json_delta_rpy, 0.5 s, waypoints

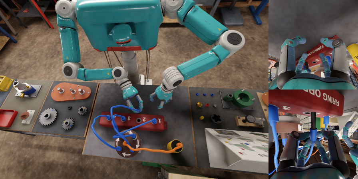R 502 102 993, 80 45 -40, -10 75 65, 15, tips 0 -17 122, 18 0 121, 0 12 122, -10 0 122. L 433 214 951, 12 -19 -97, 8 98 -18, 55, tips 0 35 123, 34 0 123, 0 -34 123, -35 0 123. Base. Camera 708 143 1628, -45 -9 -89, -5 100 -8

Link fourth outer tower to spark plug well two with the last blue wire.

{"right": {"position": {"x": 33.7, "y": -1.4, "z": -3.4}, "rotation": {"roll": 6.0, "pitch": -9.8, "yaw": -0.1}, "grip": 0.01, "thumb": {"thumb_x": 0.0, "thumb_y": 8.6, "thumb_z": -4.1}, "index": {"index_x": -11.8, "index_y": 0.0, "index_z": -5.5}, "middle": {"middle_x": 0.0, "middle_y": -15.8, "middle_z": -8.6}, "ring": {"ring_x": 15.1, "ring_y": 0.0, "ring_z": -8.9}}, "left": {"position": {"x": 0.1, "y": 0.1, "z": 0.0}, "thumb": {"thumb_x": 0.0, "thumb_y": -0.6, "thumb_z": -0.1}, "index": {"index_x": -0.1, "index_y": 0.0, "index_z": -0.1}, "middle": {"middle_x": 0.0, "middle_y": 0.0, "middle_z": -0.1}, "ring": {"ring_x": -0.1, "ring_y": 0.0, "ring_z": -0.1}}}
